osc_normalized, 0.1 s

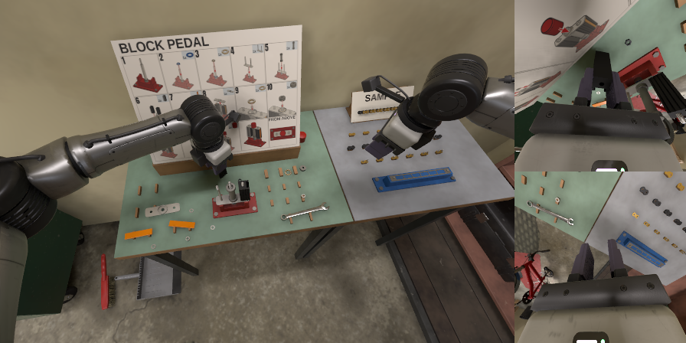R 482 -318 203, 13 12 -98, 67 -74 0, 26. L 559 54 87, 0 0 -100, -79 -61 0, 24. Base. Head -8 60. Camera 226 -10 606, 49 -7 -87, -14 -99 0

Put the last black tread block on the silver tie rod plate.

[0.000, 0.000, 0.000, 0.000, 0.000, 0.000, 0.45, -0.013, 0.003, 0.080, 0.000, 0.001, -0.027, 0.62, 0.000, 0.000, 0.000, 0.000, 0.000]
